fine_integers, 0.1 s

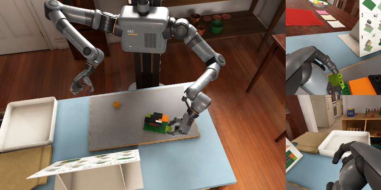R 499 -280 161, 64 21 -74, 31 -95 0, 26, tips 18 17 108, 27 75 109, 6 44 75, -13 40 66. L 606 199 60, -6 -71 -71, -99 -4 13, 14, tips 16 -24 123, 25 -65 125, 6 -45 63, -14 -42 57. Base. Camera 1116 147 1029, -59 -10 -80, -12 99 -3
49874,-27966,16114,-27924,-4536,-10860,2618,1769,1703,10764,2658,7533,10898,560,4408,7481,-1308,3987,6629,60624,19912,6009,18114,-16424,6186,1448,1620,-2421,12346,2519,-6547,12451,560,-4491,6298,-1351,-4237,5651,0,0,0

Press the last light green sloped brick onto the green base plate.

49866,-27986,16114,-27922,-4534,-10862,2620,1778,1745,10765,2670,7518,10893,560,4409,7492,-1331,4025,6562,60614,19910,6059,18114,-16423,6187,10,2023,-4239,11924,2422,-4877,11865,560,-4441,6365,-1341,-4241,5643,0,0,-1
